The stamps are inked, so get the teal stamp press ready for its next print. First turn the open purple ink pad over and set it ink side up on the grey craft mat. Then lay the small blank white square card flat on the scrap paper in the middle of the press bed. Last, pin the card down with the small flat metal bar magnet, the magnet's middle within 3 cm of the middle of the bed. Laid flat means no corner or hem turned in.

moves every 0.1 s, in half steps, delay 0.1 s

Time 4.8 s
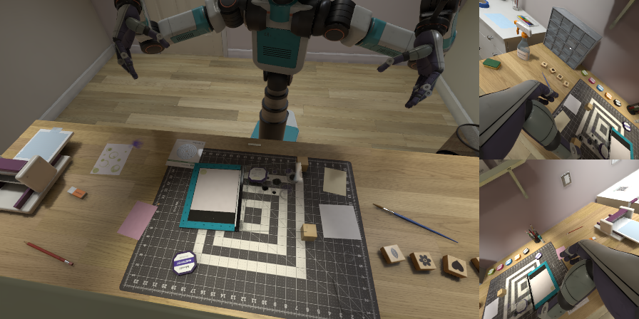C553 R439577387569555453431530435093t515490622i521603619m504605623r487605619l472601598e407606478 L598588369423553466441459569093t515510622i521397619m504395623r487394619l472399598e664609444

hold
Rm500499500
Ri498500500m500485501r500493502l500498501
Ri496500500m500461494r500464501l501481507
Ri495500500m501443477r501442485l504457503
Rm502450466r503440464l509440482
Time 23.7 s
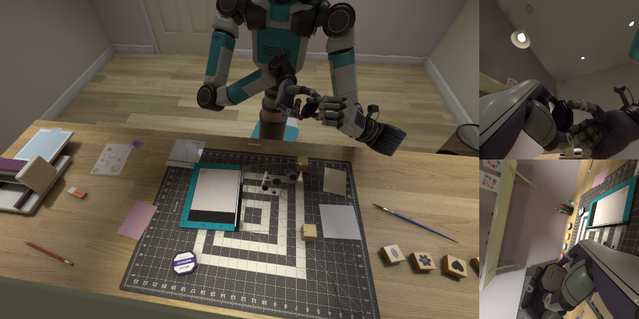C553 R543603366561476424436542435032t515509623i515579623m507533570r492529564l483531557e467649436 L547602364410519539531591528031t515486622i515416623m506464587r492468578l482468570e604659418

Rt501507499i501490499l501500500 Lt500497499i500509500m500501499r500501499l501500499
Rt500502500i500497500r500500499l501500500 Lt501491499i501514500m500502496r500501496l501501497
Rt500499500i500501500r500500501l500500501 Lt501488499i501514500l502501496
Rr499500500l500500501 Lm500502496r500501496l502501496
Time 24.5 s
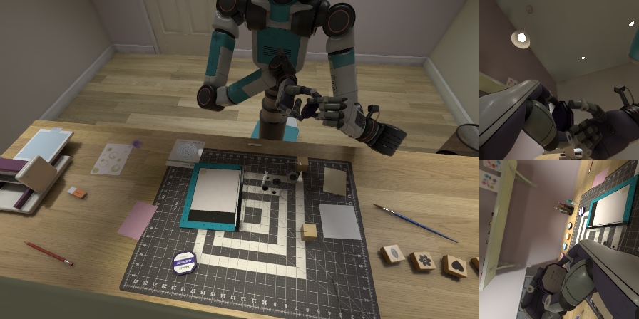C553 R543603366561476424436542435035t515507623i515582623m507533570r493528565l483531557e467649436 L547602364410519539531591528027t515486622i515420623m506467579r492470572l484470563e604659418

Rt500493499i500510498m500501511r499501506l500500509 Lm501501496r500501496
Ri500510498m500502511l500500506 Lm500501496r500501496
Rt500498500i500506499m500502509r499503506l500500506 Lm500501496r500501496l500500498
Rm500502506r499502505l499502507
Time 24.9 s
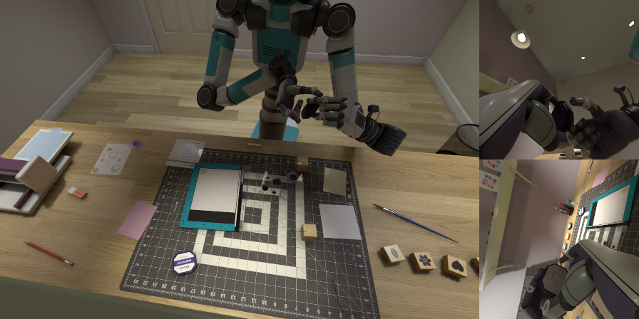C553 R543603366561476424436542435049t515499622i515593621m507534581r492529571l483531563e467649436 L547602364410519539531591528027t515486622i515421623m507468574r492471568l484470559e604659418

R498500504t500501500r500501503 Lm500500497r500500496l500499499
R489504513500498502500m500501502r500500502l500501505e495514516
R480508526501498506500r500500502l500501502e495528535 L502498500
R471510535503498510500e492536549 L510496497498498496500m500499498r500499498
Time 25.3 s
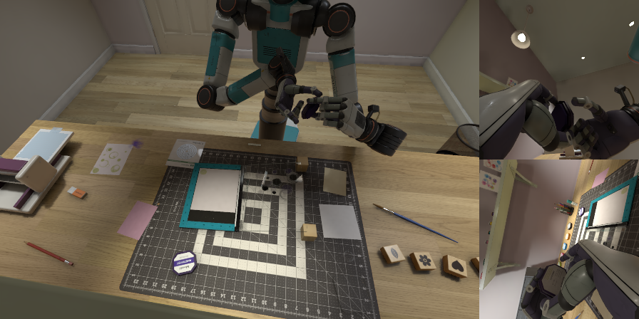C553 R542604367562477425436541435050t515500622i515595621m507536586r492531577l482532570e466652439 L547602364410519539531591528027t515486622i515421623m507469571r492472565l483469557e604659418

R463512538503496514500e476528548 L519494492495496492500
R459516532504494520500l501500501e460516544 L519496484493496489500
R457516518504492524500e455506538 L510500475493494485500
R458518504505492528500e455498530 L497508464490492483500
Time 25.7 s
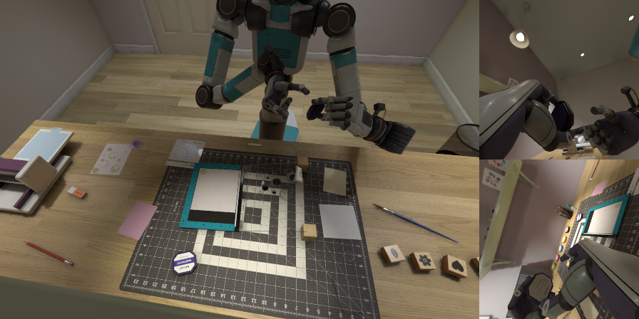C553 R534607375567487427434535434050t515500622i515595621m507536586r491531578l482532570e459656449 L550601361410526535536590525027t515486622i515421623m507468569r492471564l483469557e609655414

R457518496505490532500e450490523 L486514457490492479500
R457520494507490531500e437474514 L479518448488490477500
R457518494507490533500e428460507 L479520444485490473500
R459518494507488533500e428452505 L479522442485488471500
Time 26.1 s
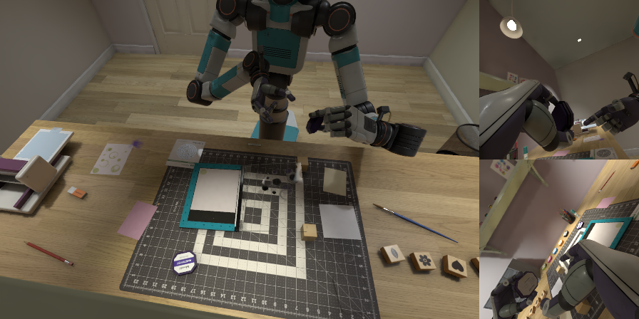C553 R525612374573506432432522430050t515500622i515595621m507536586r491531578l482532570e446650453 L547606351414543527549585521027t515486622i515421623m507468569r492471564l483469557e610649406

R459520494507488533500e432450504 L478524438485488471500
R459518494507488533500e438450506 L478524436483486471500
R459518492507490535500e442448507 L476522438483486469500
R459518494507490533500 L476522438483486469500
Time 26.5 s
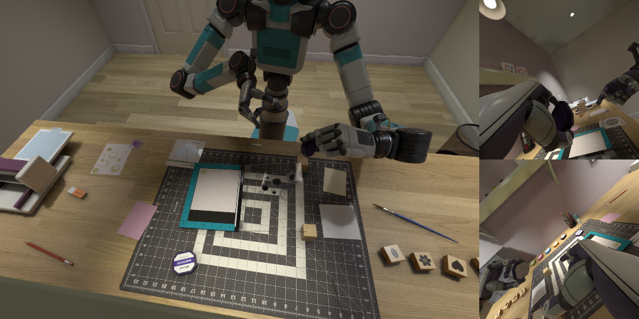C553 R516617373574529439435509425050t515500622i515595621m507536586r491531578l482532570e432640454 L542612336424563513565574517027t515486622i515421623m507468569r492471564l483469557e610640397

R459520494507488533500 L476524438483488471500
R461522494507488533500 L474526436483488471500
R462518498507490533500 L474524436483486469500
R462518501507490533500 L474522438483486469500
